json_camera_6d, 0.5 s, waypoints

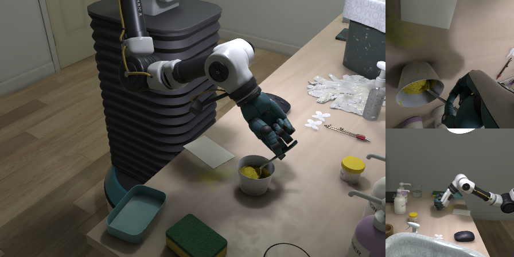R 186 59 752, 45 74 -50, 40 34 85, 0, tips 19 38 106, 19 50 107, 6 45 63, -10 43 56, -22 42 51. Camera 546, 0 -82 -57
{"arm": {"position": [0.186, 0.059, 0.752], "rotation": [-0.798, 0.586, 0.141, 0.399, 0.338, 0.853], "gripper": 0.000, "thumb": [0.019, 0.038, 0.106], "index": [0.019, 0.050, 0.107], "middle": [0.006, 0.045, 0.063], "ring": [-0.010, 0.043, 0.056], "little": [-0.022, 0.042, 0.051]}}

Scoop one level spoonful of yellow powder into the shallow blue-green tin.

{"arm": {"position": [0.195, 0.057, 0.755], "rotation": [-0.927, 0.372, -0.042, 0.152, 0.477, 0.866], "gripper": 0.000, "thumb": [0.021, 0.050, 0.099], "index": [0.021, 0.042, 0.102], "middle": [0.006, 0.045, 0.063], "ring": [-0.010, 0.043, 0.056], "little": [-0.022, 0.042, 0.051]}}
